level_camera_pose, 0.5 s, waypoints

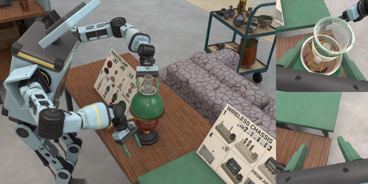R -6 1072 1006, 42 85 -31, -59 -1 -81, 70. L 64 931 1289, 5 69 -72, -100 0 -7, 87. Base. Camera 1257, 1 59 81, 100 -1 0
R499768501542585469441499419070 L516733572505569428400500493087 B500500500

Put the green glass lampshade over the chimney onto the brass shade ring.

R498768501 L516735572505569428400500493074
